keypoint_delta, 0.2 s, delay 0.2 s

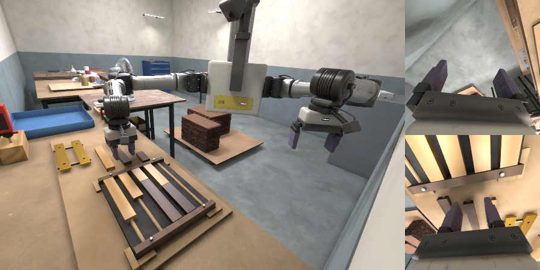R -272 348 579, 0 100 0, -76 0 -65, 46. L 330 227 472, 0 100 0, -99 0 11, 94. Base. Camera 436, 2 41 91, 100 -5 0

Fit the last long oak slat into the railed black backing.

R416500558500500501500501501 L500500500500500501500500501 B500500500
